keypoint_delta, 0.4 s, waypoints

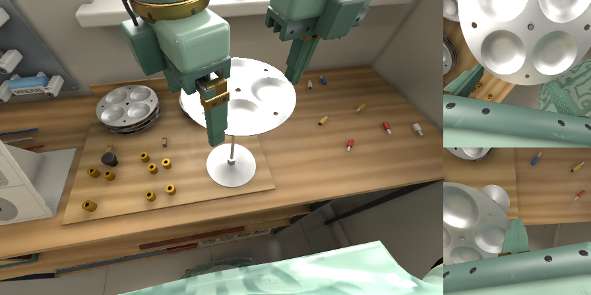R 116 181 260, 1 100 1, 94 -1 33, 0. L -39 181 186, 2 100 2, 55 1 -84, 110. Base. Camera 439, 0 84 55, 100 0 0

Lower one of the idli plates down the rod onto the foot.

R498504498492500496500501499 L503504500501499506507500499
